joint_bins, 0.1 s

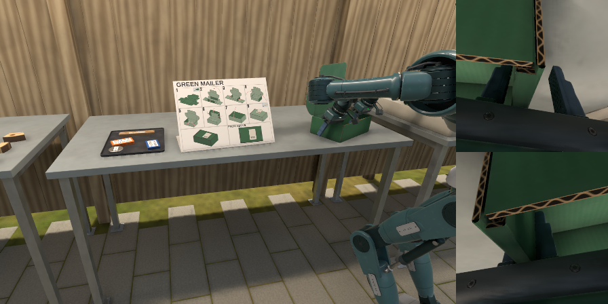R joints 69 37 -84 100 51 -72 58, 534 -128 30, 42 6 -91, -14 99 1, 9. L joints 79 33 -98 105 53 -81 84, 490 128 29, 38 13 -92, -10 99 10, 44. Torso joints 340. Base. Camera -340 1105 475, 79 -44 -42, -48 -88 1

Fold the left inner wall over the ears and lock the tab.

127 127 129 128 126 124 136 0 129 127 128 122 130 133 116 103 128 128 128 128
